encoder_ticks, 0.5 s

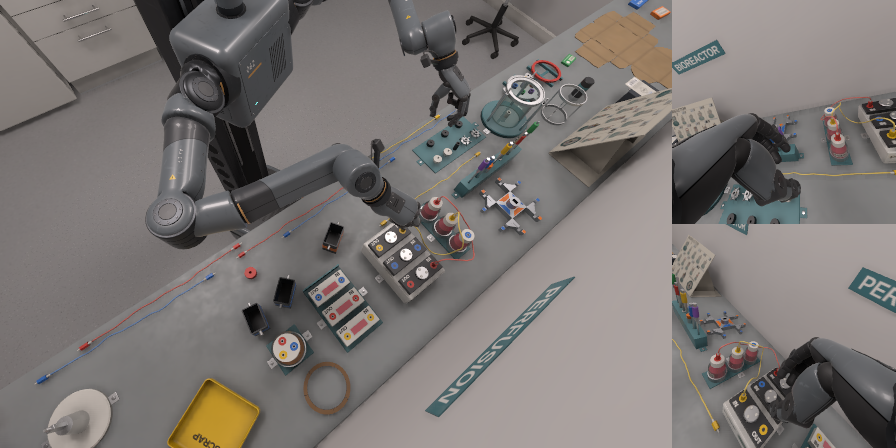R joints 53 77 -46 121 64 -63 66, 601 -182 1076, 1 25 -97, 100 -1 1, 32, tips 16 23 124, 26 71 125, 6 71 124, -13 40 66. L joints 60 79 -55 121 66 -59 68, 600 174 1070, 0 -25 -97, -100 0 0, 37, tips 17 -18 124, 26 -76 126, 6 -67 121, -13 -40 66. Torso joints 665. Base. Camera 580 -574 1780, -13 38 -92, 89 45 6
2646,2920,1529,3427,2777,1327,2794,32,16,23,124,26,71,125,6,71,124,-13,40,66,2725,2947,1425,3430,2796,1375,2818,37,17,-18,124,26,-76,126,6,-67,121,-13,-40,66,665,0,0,2048

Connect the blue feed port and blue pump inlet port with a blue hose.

2646,2919,1528,3426,2776,1327,2794,32,17,23,123,26,71,125,6,71,125,-13,40,66,2725,2947,1425,3429,2796,1375,2818,70,17,13,122,29,-104,124,6,-42,78,-13,-40,66,665,0,0,2048
